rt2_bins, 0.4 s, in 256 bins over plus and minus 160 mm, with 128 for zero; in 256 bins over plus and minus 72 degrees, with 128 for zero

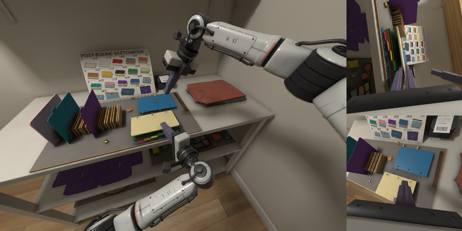R 625 -11 177, 20 40 -89, 37 -87 -31, 0. L 517 10 58, 90 42 -13, 13 3 99, 9. Base. Camera 154 -6 438, 75 -5 -66, -7 -100 0

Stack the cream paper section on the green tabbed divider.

0 128 128 128 128 128 128 255 123 125 129 128 128 128 223 128 128 128
